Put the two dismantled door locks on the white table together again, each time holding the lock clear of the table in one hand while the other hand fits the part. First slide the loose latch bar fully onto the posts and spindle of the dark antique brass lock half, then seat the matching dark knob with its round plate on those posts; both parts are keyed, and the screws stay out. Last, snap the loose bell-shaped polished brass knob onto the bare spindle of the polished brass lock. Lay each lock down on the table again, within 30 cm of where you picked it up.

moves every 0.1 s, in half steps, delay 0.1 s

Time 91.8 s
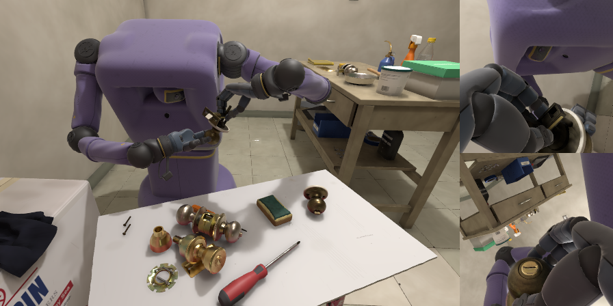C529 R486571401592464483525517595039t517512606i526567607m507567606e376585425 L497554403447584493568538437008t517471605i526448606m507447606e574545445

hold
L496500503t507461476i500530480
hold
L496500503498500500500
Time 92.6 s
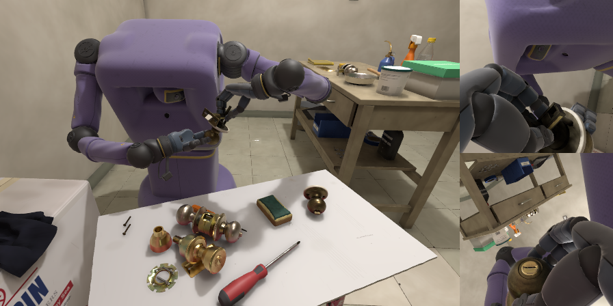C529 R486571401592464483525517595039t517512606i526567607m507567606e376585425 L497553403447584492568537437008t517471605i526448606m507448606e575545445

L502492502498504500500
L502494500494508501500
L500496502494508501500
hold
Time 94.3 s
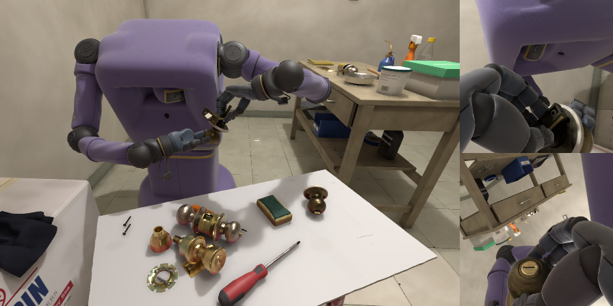C529 R486570401592464482525516595040t517512606i526567607m507567607e376585425 L496555402444582487566535433008t517471605i526448606m507448606e575545446

L492506503496498503500
L492508503
hold
hold
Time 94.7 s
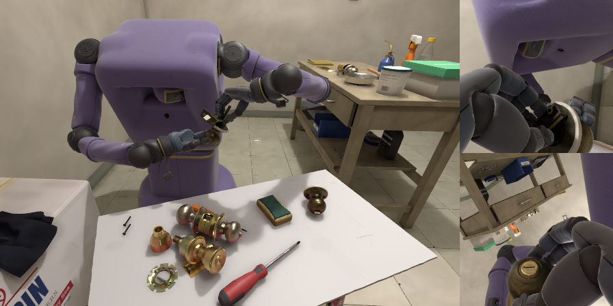C529 R486571401592464483525517595040t517512606i526567607m507567606e376585425 L495556402443581485566535433008t517471605i526448606m507448606e575545447

hold
L496502503
L494504503
L494504503
hold
L496502503
hold
Lt504469485i500523486m500514493
Lt501489496i500509496m500505498
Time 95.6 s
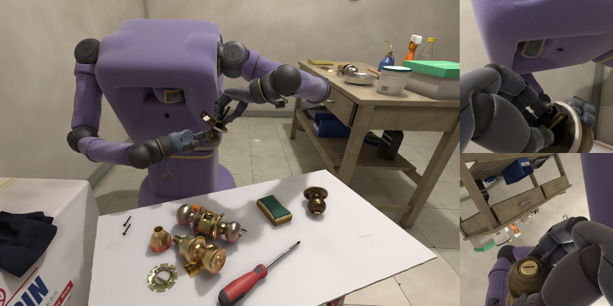C529 R485571401592464482525517595040t517512606i526567606m507567606e376585426 L495557402443581485566535433008t517471605i526448606m507448606e575546447

Lt500501500i500499500m500499500
Lt500503500i500497500m500497500
Lt500504500i500494500m500494500
Lt500514500i500485500m500485500
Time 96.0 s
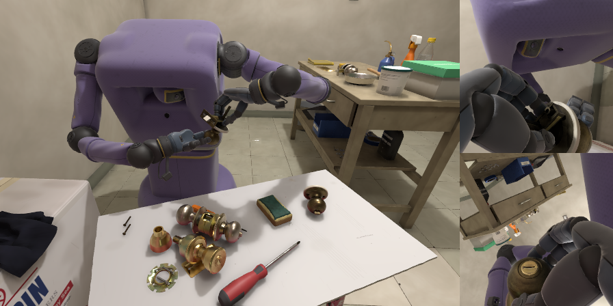C529 R486571401592464482525516595040t517512606i526567607m507567606e376585425 L495557402443581486566535433015t517475605i526445606m507445606e575546447

Lt500515500i500484500m500489500
Lt500514499
Lt500504500i500492500
Lt500499500
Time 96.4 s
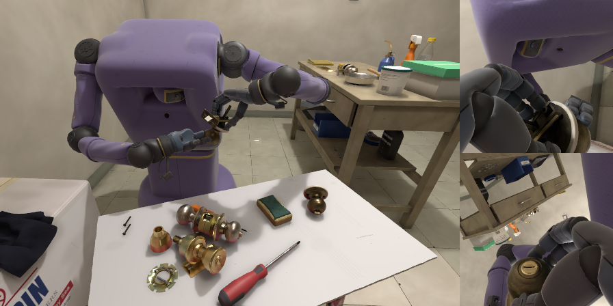C529 R486570401592464482525516596040t517512606i526567607m507567606e376585425 L495557402443581486566535433042t517489605i526432606m507432606e575546447

Lt500496501i500495500
hold
Li500496500
Li500497500
hold
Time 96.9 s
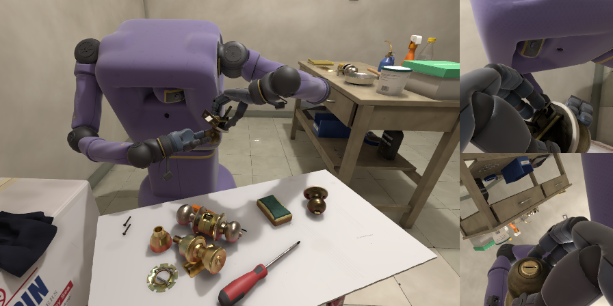C529 R486570401592464482525516596040t518512606i526567607m507567607e376585425 L495557402443581486566535433039t517485606i526431606m507431606e575546447

L500494502t500508499i500489499m500495500
Rt506547480 L513474504t500513500i500482499m500490500
L527450504i500488500
L537434505i500495500
L543430504i500501500
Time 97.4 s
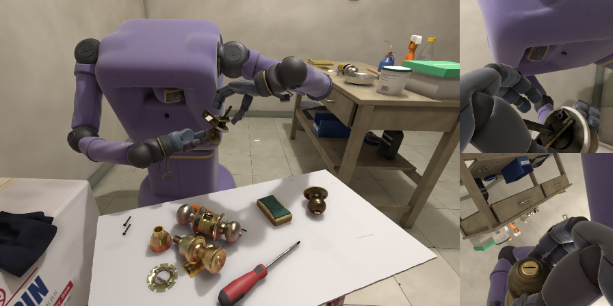C529 R486570401592464482525516596040t517512606i526567607m507567607e376585425 L500549403443581486566535433062t517497606i526420606m507420606e576541448

L550442499501496494500
R500496498500502500500 L557464490502492488500
R504494487500510500500 L561502473505486479500
R508492475500520500500 L563538461506482471500
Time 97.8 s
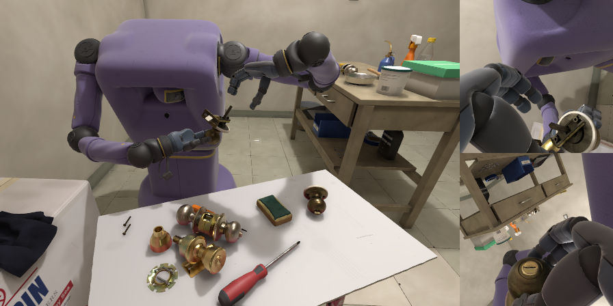C529 R486570400591464479528516595040t517512606i526567607m507567607e376585425 L512542399451586484573530438062t517498606i526421606m507421606e578536450

R511492466502526500500 L562556457507480467500
R512492460502528500500 L562558457507480467500
R512490460502530500500 L562558455505480467500
R514490460502530500500 L564556454505478467500
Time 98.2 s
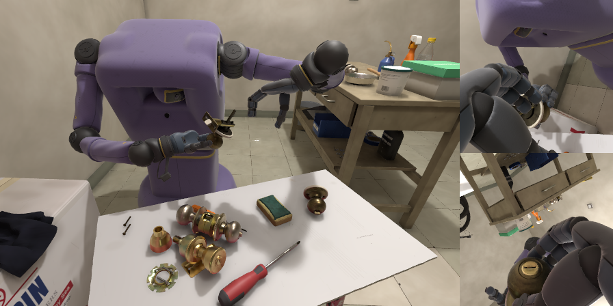C529 R489569391585465460547515587040t517512606i526567607m507567607e377586426 L527556389476596483586513451062t517498606i526421606m507421606e577537448

R515490461500530500500 L564556454505478467500
R514490460500530500500 L564556454505480467500
R512490460502530500500 L562556455507480467500
R514490460502530500500 L562558455507480467500
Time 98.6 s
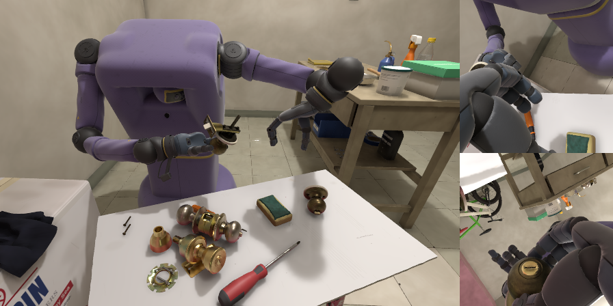C529 R492568381574466442565514575040t517512606i526567607m507567607e380586426 L542569379502599487594493465062t517498606i526421606m507421606e574541442

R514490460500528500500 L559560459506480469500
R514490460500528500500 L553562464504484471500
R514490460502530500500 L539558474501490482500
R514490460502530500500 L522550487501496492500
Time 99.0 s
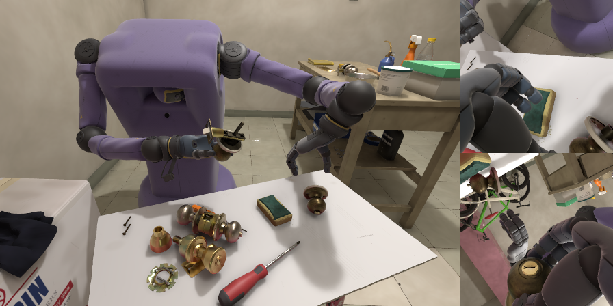C529 R495567370557467425581513557040t517512606i526567607m507567607e385584425 L555584370523597492594476476062t517498606i526421606m507421606e571545437

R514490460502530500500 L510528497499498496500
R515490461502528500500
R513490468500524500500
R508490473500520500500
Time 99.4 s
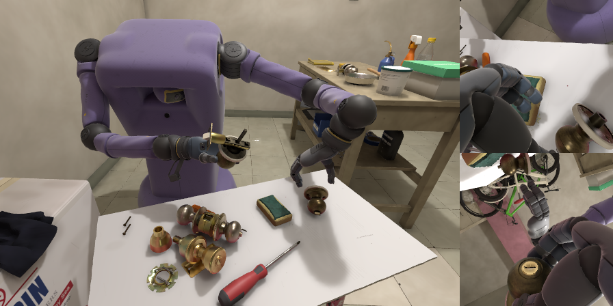C529 R498566362543467416590512541040t517512606i526567607m507567607e391580422 L556587370524597492594475476062t517498606i526421606m507421606e571546436

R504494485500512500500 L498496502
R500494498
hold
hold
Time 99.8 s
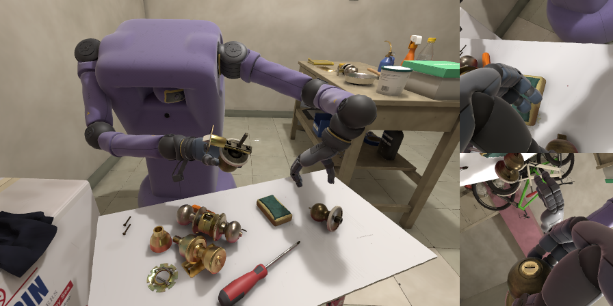C529 R499566360538468414592512536040t517512606i526567607m507567607e393579422 L556587370524597492594475477062t517498606i526421606m507421606e571546436

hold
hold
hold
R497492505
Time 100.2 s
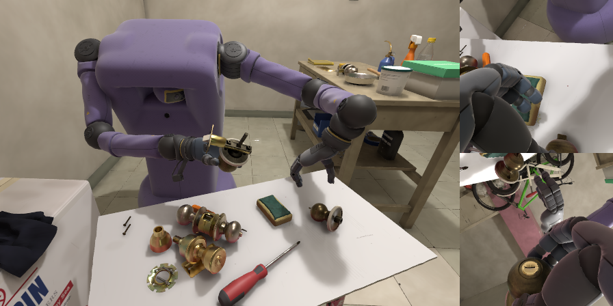C529 R499566360539468414592512537040t517512606i526567607m507567607e393579422 L556587370524597492594475477062t517498606i526421606m507421606e571546436

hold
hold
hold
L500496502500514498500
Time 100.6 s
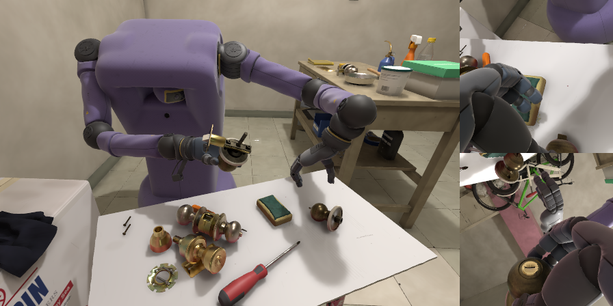C529 R499566360539468414592512537040t517512606i526567607m507567607e393579421 L556587370524597492594475475062t517498606i526421606m507421606e571546436

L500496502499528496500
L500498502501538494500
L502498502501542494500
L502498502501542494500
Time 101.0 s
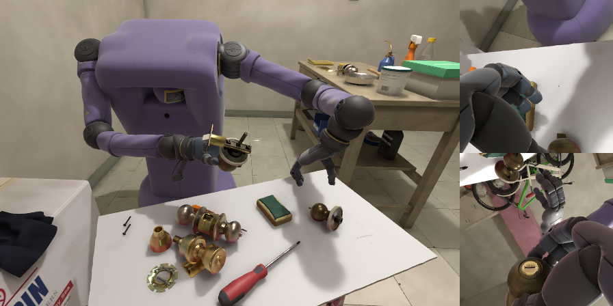C529 R499566360539468414592512537040t517512606i526567607m507567607e393579421 L557587370525596485582471450062t517498606i526421606m507421606e569546433

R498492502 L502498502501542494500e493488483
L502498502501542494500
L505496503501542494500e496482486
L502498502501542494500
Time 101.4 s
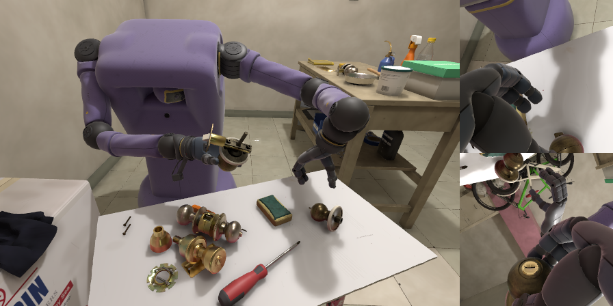C529 R499566360539468414592512537040t517512606i526567607m507567607e393579421 L557588370523595479563469429062t517498606i526421606m507421606e568543431

L502496502499542492500e499482490
L500498502501544494500
L505496503501542494500
L504498501501542494500
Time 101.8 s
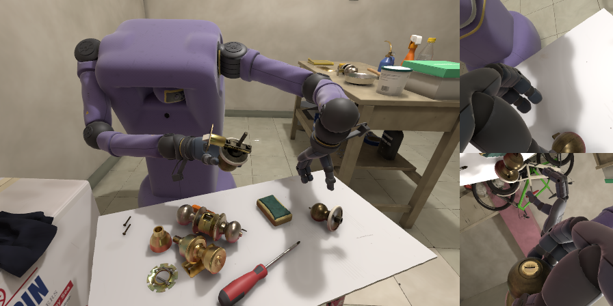C529 R499566360539468414592512537040t517512606i526567607m507567607e393579421 L558588369520594472532467411062t517498606i526421606m507421606e569540430

L504498501501542494500e499488496
L502498502501542494500
L502496502499542492500
L502498502499544494500
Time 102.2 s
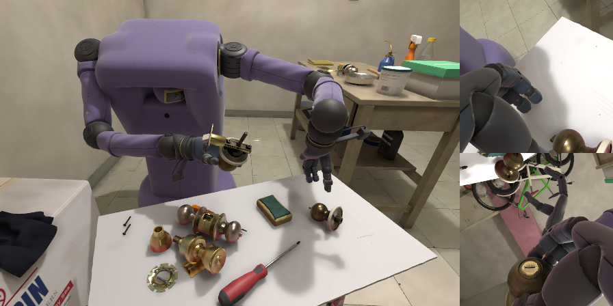C529 R499566360539468414592512537040t517512606i526567607m507567607e393579421 L559588369515593467504466406062t517498606i526421606m507421606e569538431

L504498501501542494500
L504496501501542494500
L504496501501542492500
L504498501501542492500
